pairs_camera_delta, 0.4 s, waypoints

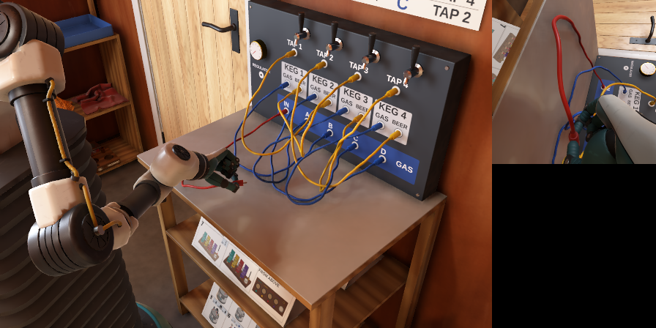R -15 50 1120, 80 48 35, -7 -51 86, 2, tips 17 34 107, 18 58 109, 6 45 63, -10 43 56, -22 42 51. Base. Camera 754, -4 -81 -58

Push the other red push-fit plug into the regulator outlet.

position x=-45 y=-54 z=+61 rotation rx=-2.0 ry=-17.1 rz=-9.6 grip=-2 thumb thumb_x=+3 thumb_y=+17 thumb_z=-10 index index_x=+4 index_y=-17 index_z=-12 middle middle_x=+0 middle_y=+0 middle_z=+0 ring ring_x=+0 ring_y=+0 ring_z=+0 little little_x=+1 little_y=-1 little_z=+1
